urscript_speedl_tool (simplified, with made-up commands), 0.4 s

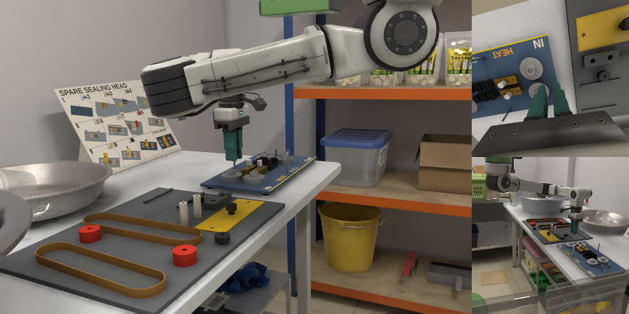R -15 251 1096, 0 100 0, -49 0 -87, 16. Base. Camera 348, -1 23 97, 100 4 0

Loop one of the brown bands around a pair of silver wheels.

speedl(in_tool([-0.028, 0.271, -0.008, 0.01, -0.02, 0.03]), a=5)
rq_move(211)
set_base([0.000, 0.000, 0.000])
